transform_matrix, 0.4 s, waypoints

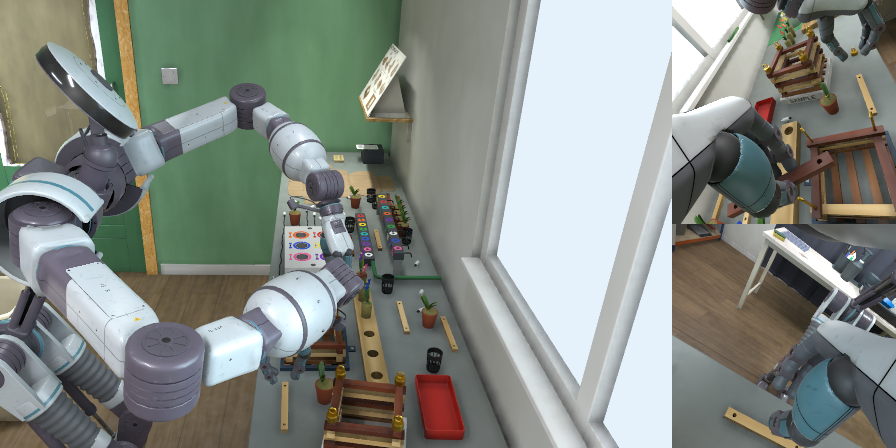R 558 -257 132, 0 0 -100, -100 0 0, 27, tips 21 34 153, 34 82 155, 9 81 154. L 686 55 196, 1 0 -100, -40 91 0, 10, tips 21 -41 153, 34 -71 155, 8 -72 154. Base. Camera 594 -1276 976, 6 90 -42, 100 -5 3
right matrix: 0.000 -1.000 0.001 0.558 -1.000 0.000 0.000 -0.257 0.000 -0.001 -1.000 0.132; gripper: 0.027; thumb: 0.021 0.034 0.153; index: 0.034 0.082 0.155; middle: 0.009 0.081 0.154
left matrix: -0.915 -0.404 0.014 0.686 -0.404 0.915 0.004 0.055 -0.014 -0.002 -1.000 0.196; gripper: 0.010; thumb: 0.021 -0.041 0.153; index: 0.034 -0.071 0.155; middle: 0.008 -0.072 0.154
base: 0.000 0.000 0.000

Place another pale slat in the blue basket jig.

right matrix: 0.001 -1.000 0.001 0.558 -1.000 -0.001 -0.001 -0.257 0.001 -0.001 -1.000 0.133; middle: 0.009 0.082 0.154
left matrix: -1.000 -0.002 -0.004 0.617 -0.002 1.000 0.000 0.064 0.004 0.000 -1.000 0.173; gripper: 0.000; thumb: 0.024 -0.064 0.145; index: 0.032 -0.060 0.151; middle: 0.008 -0.062 0.150
